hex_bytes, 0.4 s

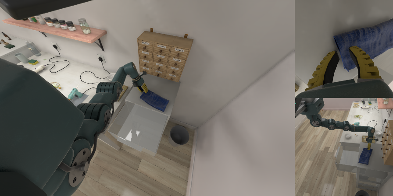R -27 654 536, 39 91 -15, 76 -41 -50, 29. Base. Head 113 54. Camera 1565, 0 81 58, 100 0 0

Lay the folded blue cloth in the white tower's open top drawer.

7F09416479417E178CA2B800800800800800
